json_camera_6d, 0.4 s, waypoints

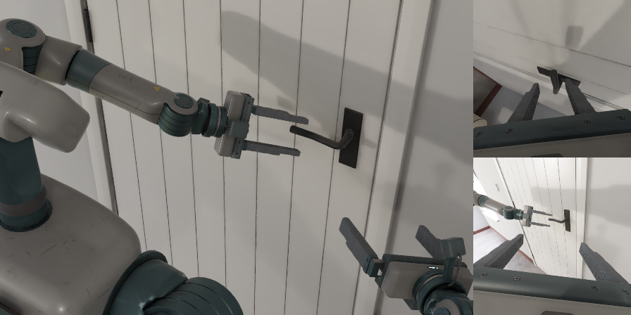R 240 119 1226, -23 -40 89, 95 12 30, 128. L 127 -45 1588, 94 16 30, 23 -95 -23, 58. Camera 2026, 0 -76 -65
{"right": {"position": [0.240, 0.119, 1.226], "rotation": [0.223, -0.909, -0.353, 0.947, 0.117, 0.299], "gripper": 0.128}, "left": {"position": [0.127, -0.045, 1.588], "rotation": [-0.244, -0.284, 0.927, 0.231, -0.946, -0.228], "gripper": 0.058}}

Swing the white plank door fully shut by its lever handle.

{"right": {"position": [0.240, 0.120, 1.226], "rotation": [0.223, -0.909, -0.353, 0.948, 0.117, 0.298], "gripper": 0.128}, "left": {"position": [0.046, -0.025, 1.538], "rotation": [-0.238, -0.285, 0.929, 0.236, -0.944, -0.229], "gripper": 0.128}}
